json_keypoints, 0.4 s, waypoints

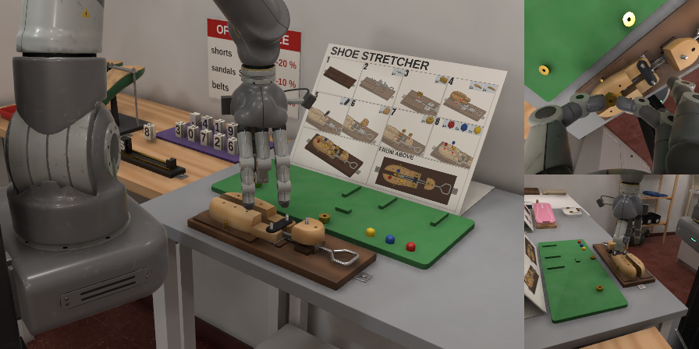R 438 117 104, 1 1 -100, -44 -90 -1, 14, tips 0 -21 158, 30 95 176, 0 16 160, -30 96 176. Camera -159 -745 547, 53 75 -39, 82 -57 1
{"arm": {"points": [437.2, 116.3, 224.0, 445.9, 132.2, 104.2, 430.9, 102.0, 103.8], "thumb": [0.0, -20.6, 158.1], "index": [30.3, 95.2, 175.7], "middle": [0.0, 16.4, 159.8], "ring": [-30.3, 95.5, 175.9]}}

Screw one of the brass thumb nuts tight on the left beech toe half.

{"arm": {"points": [412.9, 40.5, 196.2, 414.0, 50.2, 76.2, 412.6, 30.2, 76.2], "thumb": [0.0, -14.8, 155.1], "index": [30.3, 94.4, 176.0], "middle": [0.0, 8.4, 155.8], "ring": [-30.3, 95.3, 175.6]}}
